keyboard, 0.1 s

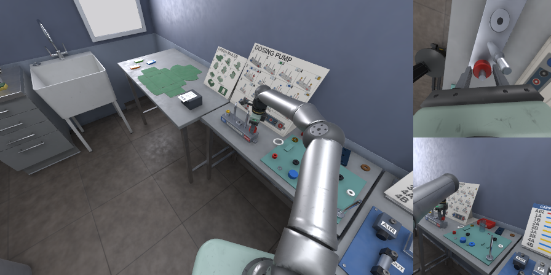R 261 653 666, 0 100 0, 46 0 89, 48. Base. Camera 729, 0 74 67, 100 0 0

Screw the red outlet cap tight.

> q3
